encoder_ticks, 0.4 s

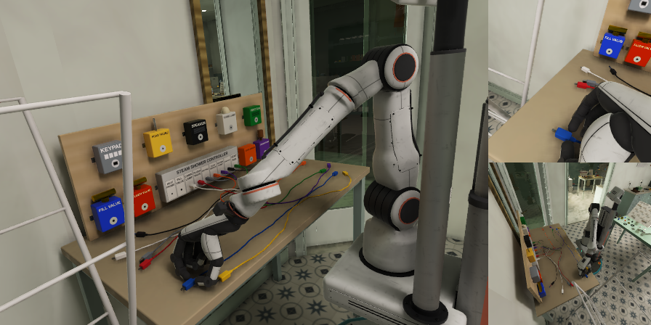R joints -59 -1 129 -62 22 105, 374 467 0, -5 42 -91, 99 11 0, 8, tips 25 45 153, 26 86 155, 9 62 104, -14 57 93, -31 55 84. Torso joints 326. Base. Camera -161 821 485, 65 -70 -30, -75 -65 -10
1377,2035,3518,1342,2301,3238,8,25,45,153,26,86,155,9,62,104,-14,57,93,-31,55,84,326,0,0,2048

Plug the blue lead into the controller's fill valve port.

1377,2039,3520,1325,2298,3257,7,25,47,155,25,86,157,9,62,105,-14,57,93,-30,55,85,326,0,0,2048
